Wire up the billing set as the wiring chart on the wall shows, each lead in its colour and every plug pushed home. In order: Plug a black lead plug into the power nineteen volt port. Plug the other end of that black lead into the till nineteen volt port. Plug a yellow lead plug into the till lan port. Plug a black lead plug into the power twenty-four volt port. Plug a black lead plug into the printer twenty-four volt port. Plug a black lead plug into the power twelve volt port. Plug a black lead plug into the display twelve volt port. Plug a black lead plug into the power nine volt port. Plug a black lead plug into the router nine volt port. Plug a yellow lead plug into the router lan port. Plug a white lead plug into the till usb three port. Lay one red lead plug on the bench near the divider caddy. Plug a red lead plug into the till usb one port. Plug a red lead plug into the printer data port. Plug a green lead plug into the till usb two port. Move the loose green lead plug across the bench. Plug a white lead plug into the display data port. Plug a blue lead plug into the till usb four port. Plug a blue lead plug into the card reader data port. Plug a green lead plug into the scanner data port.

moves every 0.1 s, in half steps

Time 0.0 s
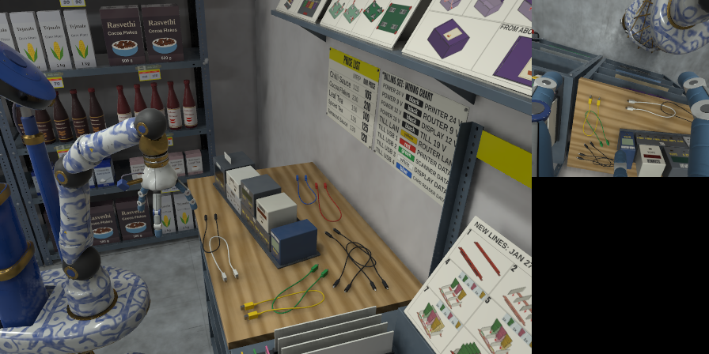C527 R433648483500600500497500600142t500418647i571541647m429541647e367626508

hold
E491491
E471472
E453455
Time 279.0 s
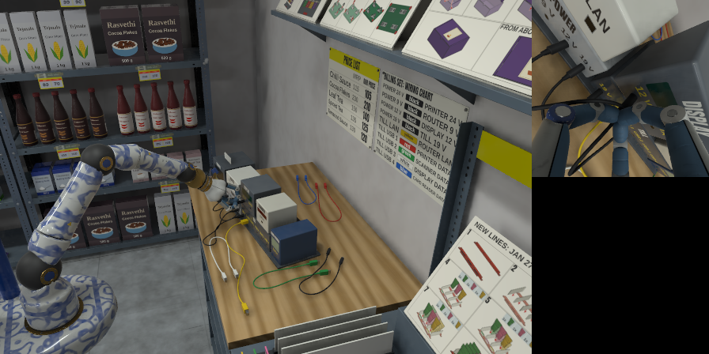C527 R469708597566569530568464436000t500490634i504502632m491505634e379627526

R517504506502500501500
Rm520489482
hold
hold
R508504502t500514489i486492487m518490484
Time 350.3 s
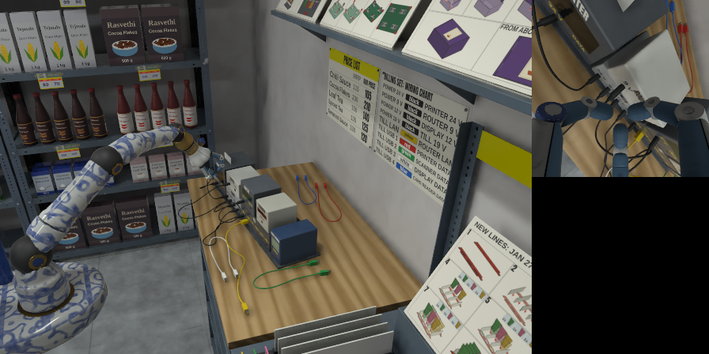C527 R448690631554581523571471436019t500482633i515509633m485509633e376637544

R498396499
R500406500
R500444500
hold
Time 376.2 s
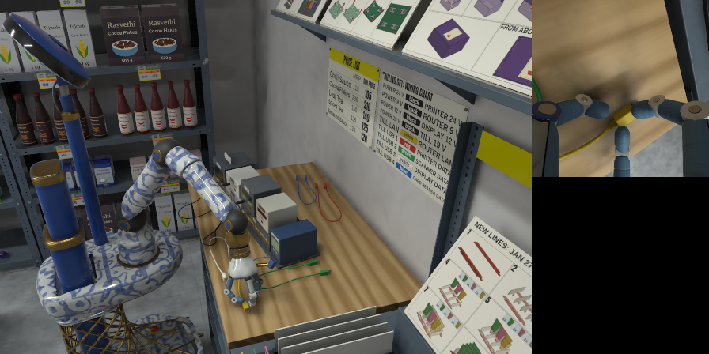C527 R485730487513593465438480424027t500477632i519511632m484512630e421637557

R504496497m483500512
R502482496
R501472498m486501507
R501476498
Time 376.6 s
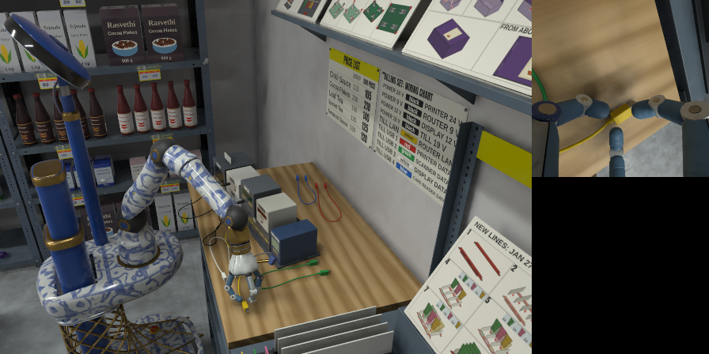C527 R485726487514593466438481424036t500477632i519511632m470511641e419635556

R500488500m506501495
Rm511501492
Rm511500492
hold
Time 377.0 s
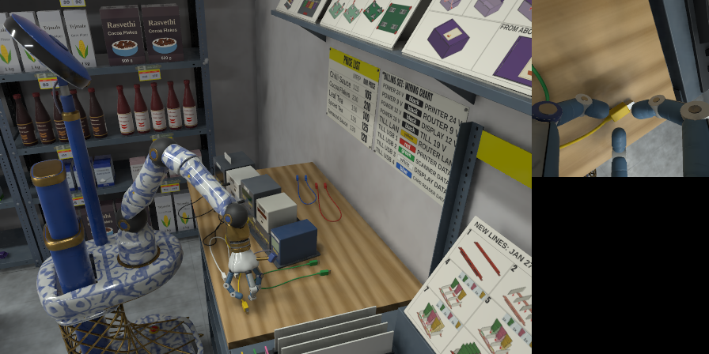C527 R485724486514593466438481424031t500477632i519511632m477512634e419635557

R500500500503498504500
R502496501508490511500
R504494500513484519500
R503494499515482525500
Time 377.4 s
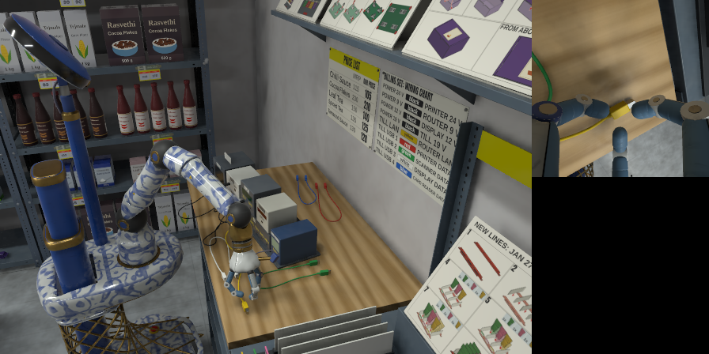C527 R485723487508595471445481419030t500477632i519512632m480511633e421637554

R504496500514480527500
R504496500514480527500
R504496500514482527500
R504494500511484528500
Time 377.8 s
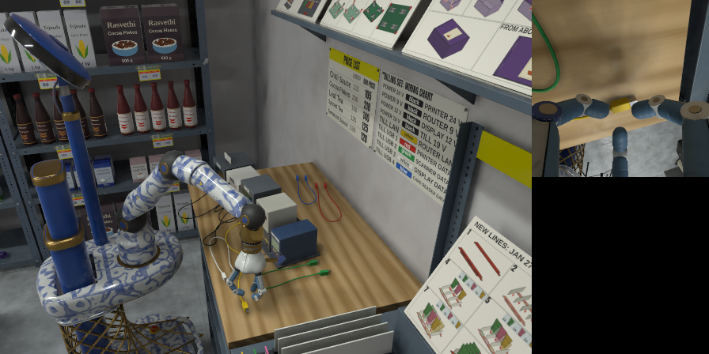C527 R486722487492598482461480410030t500477632i520512632m480511632e428644548

R504494500510484529500
R504496500508484528500
R505498498508486526500
R504498500506488525500
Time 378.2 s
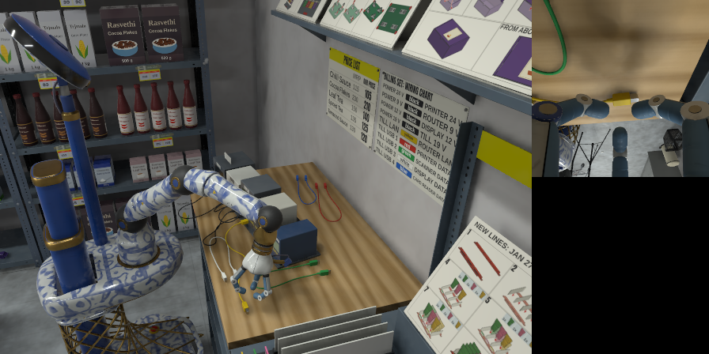C527 R486721487474596486477480405030t500477632i520512632m480511632e437655543

R504498502504492520500
R502498501502494514500
R500498500501494512500
hold
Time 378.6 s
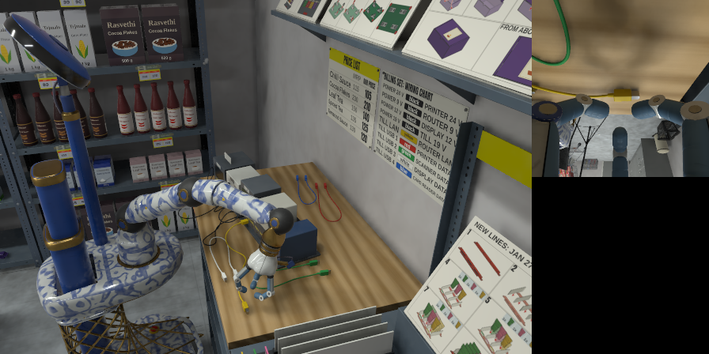C527 R486720487463592487485480403030t500477632i520512632m480511632e442664540

hold
R500500500
hold
Rt500513501i492495502m508496502
Rt500510507
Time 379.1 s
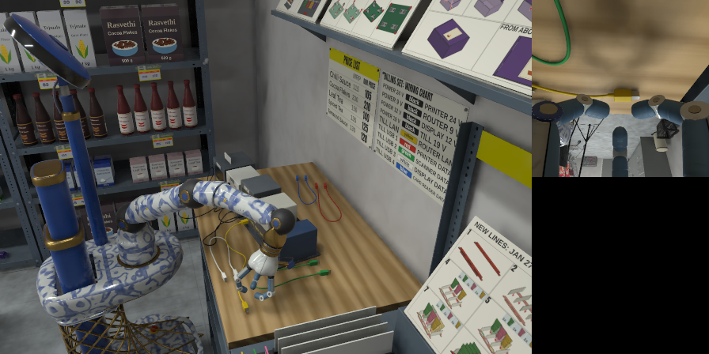C527 R487721487462592487485480403026t500480633i518511633m481511633e442664540

Rt500510506i492495502m508496502
Rt500513502i492495502m508496502
Rt500512499i492495501m507496501
Rt500508500i492495501m504497503
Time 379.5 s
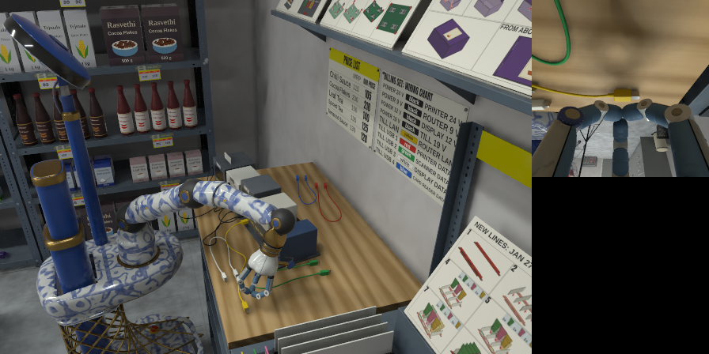C527 R487721487462592487485480403001t500496638i509505637m491506636e442664540

Rt500503501i492495501m501499504
Ri492495500m499500504
Rt500503500i494496501m497501505
Ri496497502m496502505
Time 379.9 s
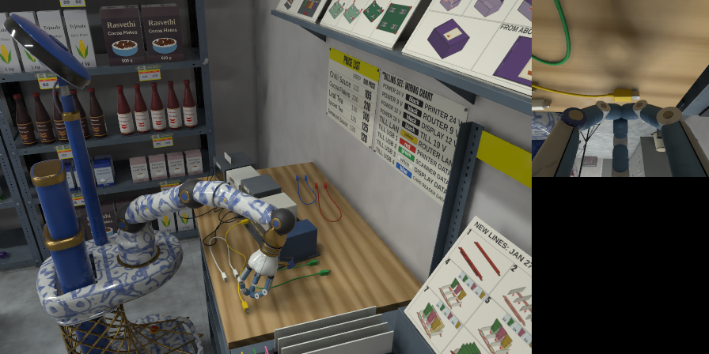C527 R487721487462592487485480403001t500494642i506504642m490506642e442664540

Rt500503500i498498503m496503505
Rt500500501i499499503m497502503
Rt500498502i500500502
R500504500t500498502
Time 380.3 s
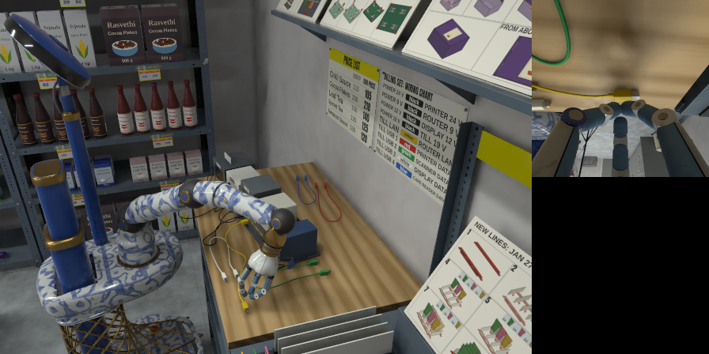C527 R487721487462592487485480403006t500493645i507505646m485509647e442664540

R503520499
R503532499500502500500t500500501
R501530498
R498522499
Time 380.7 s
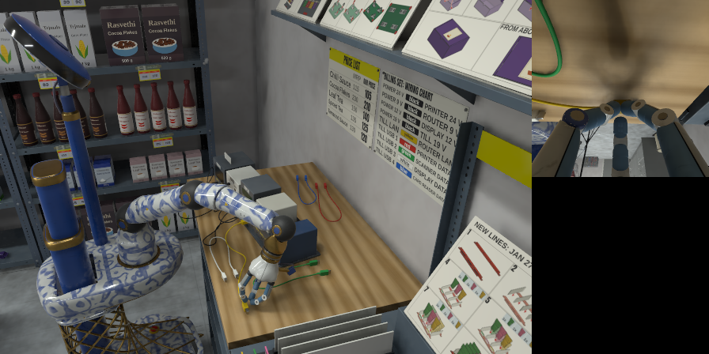C527 R487727487462592487484480403007t500492647i508505647m485509647e443665540

R495512497
R493506497
R492506498
R496506498
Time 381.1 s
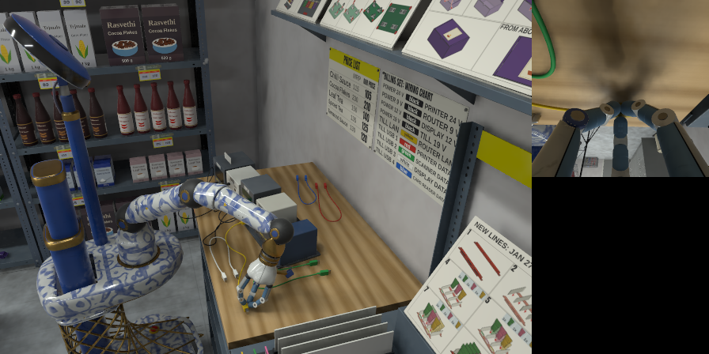C527 R485728486462592487484480403007t500492647i508505647m485509646e442664540

hold
hold
Rm499500501
hold
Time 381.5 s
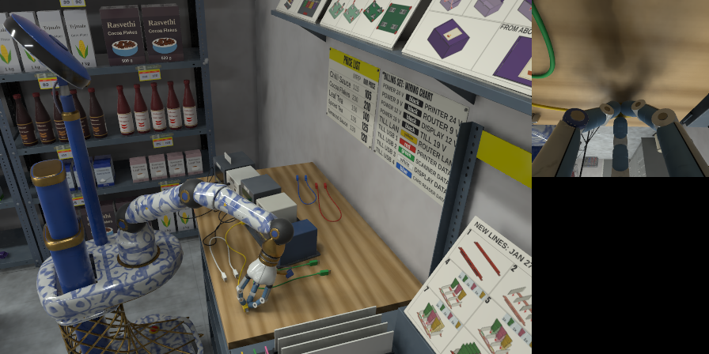C527 R485728486462592487484480403007t500492647i508505647m485509647e442664540

R498502499502500496500
R494498499507500481500m500499500
R490494497511500468500m503498500
R488494497513500464500m506496498
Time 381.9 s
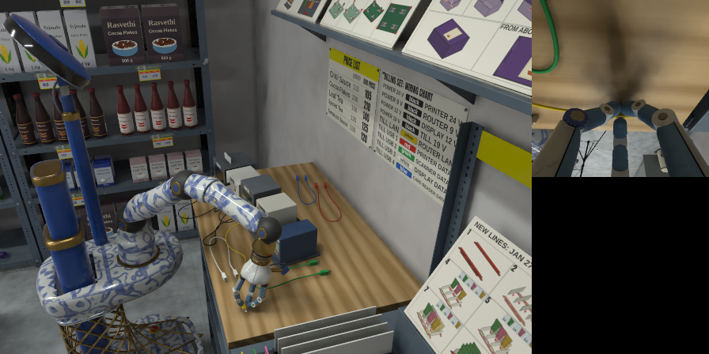C527 R484728486477597492482488402009t500492647i508505647m483510648e437656540

R491494496513500464500m508495497
R489496495513500464500m509495495
R489498495513500464500m509496495
R489500495513500464500i497499499
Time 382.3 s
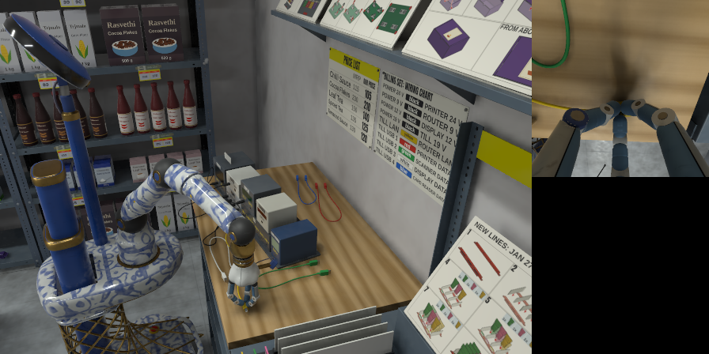C527 R483727485504600501480502402004t500492647i508504647m490506644e424645539

R487500496512500466500i496499499m503500499
R487498496510500469500t500501499i495499499m497504503
R489500495509500476500t500502499i494500499m492507506
R491500496504500487500t500501499i496500498m488508506
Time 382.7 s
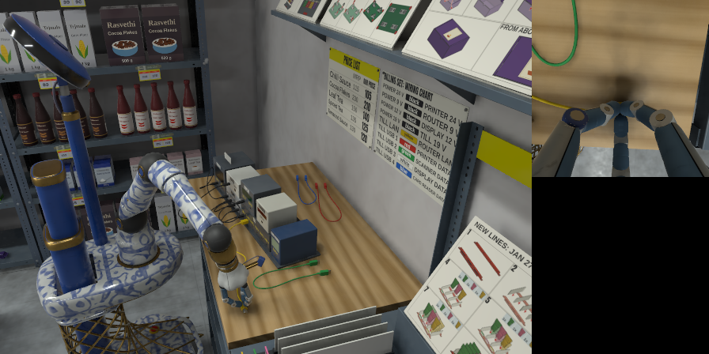C527 R480726485524597508482512402005t500492646i506504647m487509646e414640537

R493502497i498500499m485508506
R491498496t500500501i500499499m495502501
R487498496t500500501i501499500m503497498
R488502497m507495497
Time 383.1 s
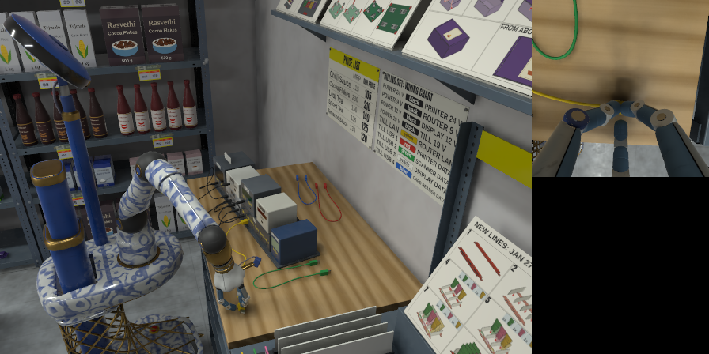C527 R478726484525597508482512402010t500492647i507504647m481512648e412639537

R495506497500500504500
R498506499496500518500m503498499
R500504500495498529500t500500499
R503504499505498531500
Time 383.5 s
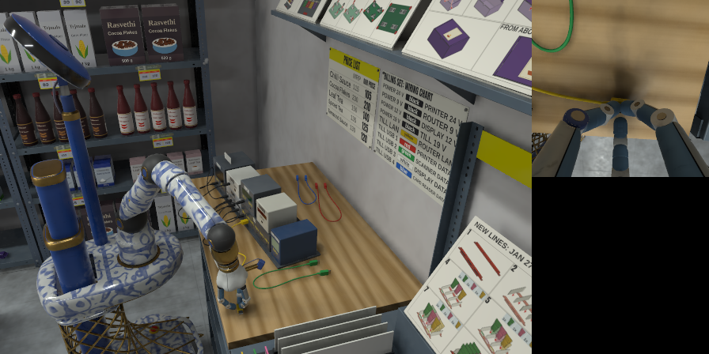C527 R478727484511599507481508402007t500491647i507504647m485509647e417641537

R504502497513498528500t500501499i499500499
Ri498501499
R499502502504500506500t500501500
R499502502i499502501
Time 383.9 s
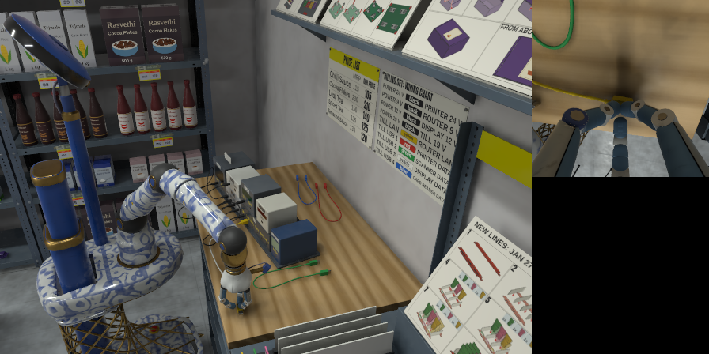C527 R478727484501599512481512403006t500492647i506504646m485509647e422647534

hold
Ri500501502
R499504502497500501500t500496496i511506491m497501488
R496512503496500505500t500488487i518509480m494503488
